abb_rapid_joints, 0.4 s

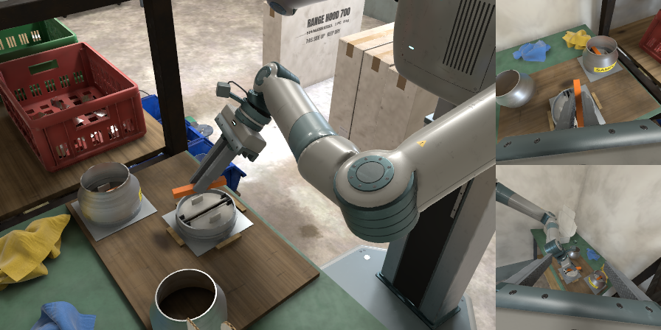R joints -17 60 64 137 -60 77 -24, 375 -364 436, 57 71 -41, 81 -56 17, 128. L joints 68 -3 -95 103 -154 96 94, 570 -177 106, 65 -11 -75, -17 -99 0, 15. Torso joints 800. Camera 841 460 707, -41 -66 -63, -85 53 -1
T_ROB_R: MoveAbsJ [-16.8,59.8,64.0,137.2,-59.8,76.8,-23.7], vmax, fine, tool0;
T_ROB_R: g_MoveTo 128.0;
T_ROB_L: MoveAbsJ [68.1,-2.7,-94.7,103.1,-153.7,95.5,94.3], vmax, fine, tool0;
T_ROB_L: g_MoveTo 15.4;
Set_torso [800.5];

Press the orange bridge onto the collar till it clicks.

T_ROB_R: MoveAbsJ [-16.8,59.8,64.0,137.2,-59.8,76.7,-23.7], vmax, fine, tool0;
T_ROB_L: MoveAbsJ [71.2,-6.7,-102.0,97.9,-148.2,100.3,112.7], vmax, fine, tool0;
T_ROB_L: g_MoveTo 0.0;
